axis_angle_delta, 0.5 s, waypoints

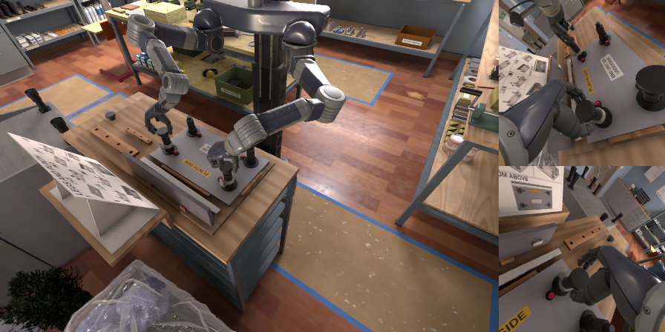R 526 -174 997, 0 0 -100, 28 -96 0, 53, tips 14 12 124, 24 80 125, 6 80 125, -10 41 57, -22 41 52. L 571 158 997, -1 1 -100, 0 100 1, 53, tips 14 -12 125, 24 -80 126, 6 -80 125, -10 -41 57, -22 -41 52. Base. Camera 1001 509 1605, -57 -34 -75, -48 88 -4

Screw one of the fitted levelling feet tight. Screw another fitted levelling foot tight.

right position: 0.0 0.1 0.0; rotation: 0.00 0.00 1.00 56.0; gripper: 5.4; thumb: 0.1 0.0 0.0; index: 0.0 0.2 0.0; middle: 0.0 0.2 0.0; ring: 0.0 -0.1 0.7; little: 0.1 -0.2 0.7
left position: -0.1 0.1 0.1; rotation: 0.00 -0.01 1.00 52.5; gripper: 5.4; thumb: 0.1 0.0 0.0; index: 0.0 -0.1 0.0; middle: 0.0 -0.1 0.0; ring: 0.0 0.0 0.6; little: 0.1 0.2 0.5
base: 0.0 0.0 0.0
